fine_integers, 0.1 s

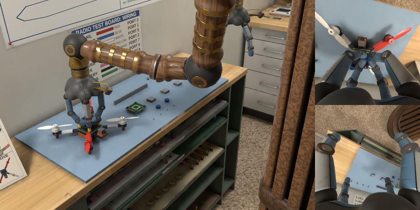R 602 -354 1061, 0 0 -100, 0 100 0, 195, tips 0 -110 179, 109 0 179, 0 109 179, -109 0 179. L 568 386 956, 1 -1 -100, -96 28 -1, 14, tips 0 15 179, 16 1 179, 1 -18 180, -18 0 179. Base. Camera -449 736 1598, 73 -47 -49, -55 -83 -3
60197,-35364,106107,-5,-31395,-14,19540,0,-10958,17893,10938,2,17899,0,10939,17899,-10938,2,17899,56834,38603,95604,-18820,25138,-124,1415,0,1536,17895,1624,98,17894,129,-1839,17963,-1753,-43,17947,0,0,0

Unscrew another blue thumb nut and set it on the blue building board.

60193,-35373,106070,-5,-31401,-13,19540,0,-10956,17894,10935,2,17900,0,10935,17900,-10935,2,17900,56876,38563,95668,-24285,19979,-68,30,0,749,17486,373,-17,17176,-87,-423,17239,-546,-70,17279,-9,6,1
